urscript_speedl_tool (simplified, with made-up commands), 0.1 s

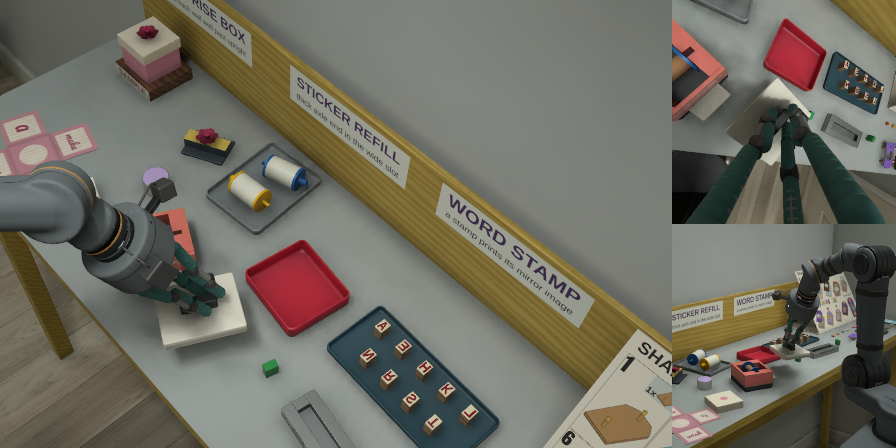R -135 955 597, 48 87 15, 83 -50 25, 21. Base. Camera 1884, 4 79 61, 100 -5 0

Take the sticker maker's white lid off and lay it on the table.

speedl(in_tool([0.002, -0.046, 0.076, 0.00, 0.00, 0.00]), a=5)
rq_move(231)
set_base([0.000, 0.000, 0.00])
